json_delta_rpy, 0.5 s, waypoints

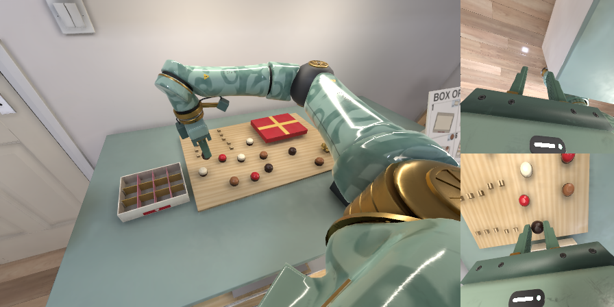R 518 -302 894, -8 -19 -98, -91 42 -1, 25. L 551 201 899, 0 -1 -100, -45 -89 0, 38. Base. Head -46 42. Camera 188 -61 1239, 51 -54 -67, -72 -69 0

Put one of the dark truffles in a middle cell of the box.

{"right": {"position": {"x": 34.0, "y": 126.4, "z": -8.7}, "rotation": {"roll": 0.7, "pitch": -0.2, "yaw": 0.0}, "grip": 0.20}, "left": {"position": {"x": 0.0, "y": 0.1, "z": 0.0}}, "base": {"forward": 0.1, "left": 0.2, "turn_left": 0.0}, "head": {"pan": 0.1, "tilt": 0.0}}
